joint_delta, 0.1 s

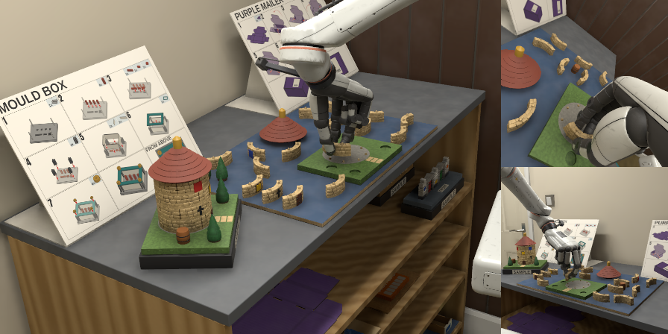R joints -10 12 110 -63 93 99, 525 -50 65, 0 -1 -100, -22 -97 1, 10, tips 21 51 177, 34 81 178, 9 84 178, -14 60 80, -31 59 72. Torso joints 430. Base. Camera 31 1316 708, 41 -80 -43, -90 -43 -6

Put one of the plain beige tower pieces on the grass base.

R506513491504509506490t501513496i499493498m500495498r500500500l501500500
